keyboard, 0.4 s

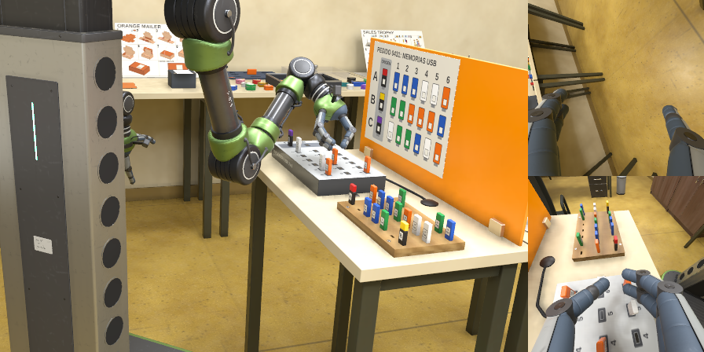R 205 380 1448, 12 63 -77, -97 -8 -21, 17, tips 0 -18 145, 12 17 147, -12 16 146. L -372 563 1813, 27 69 67, -26 72 -64, 126, tips 0 75 145, 12 -74 147, -12 -74 147. Base. Camera 1263, 2 31 95, 100 -5 0

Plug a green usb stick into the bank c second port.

R> d41 f7 s89 j1 x1
